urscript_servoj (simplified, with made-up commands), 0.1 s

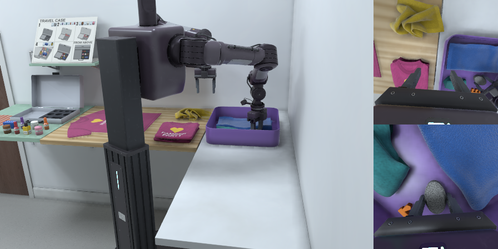R joints 82 30 -112 71 -62 1 43, 543 -206 18, 0 0 -100, 100 -1 0, 52. L joints 108 23 -114 93 -73 16 10, 505 93 202, 0 0 -100, 51 -86 0, 74. Torso joints 780. Base. Camera -859 -1077 645, 68 66 -33, 69 -73 -4
right: servoj([1.4285, 0.5278, -1.9621, 1.2470, -1.0862, 0.0203, 0.7557])
right: rq_move(133)
left: servoj([1.8892, 0.3964, -1.9865, 1.6190, -1.2692, 0.2736, 0.1736])
left: rq_move(82)
set_torso([0.780])
set_base([0.000, 0.000, 0.0000])

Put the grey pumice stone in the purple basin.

right: servoj([1.4290, 0.5296, -1.9614, 1.2491, -1.0869, 0.0200, 0.7560])
right: rq_move(101)
set_base([0.000, 0.000, -0.0003])
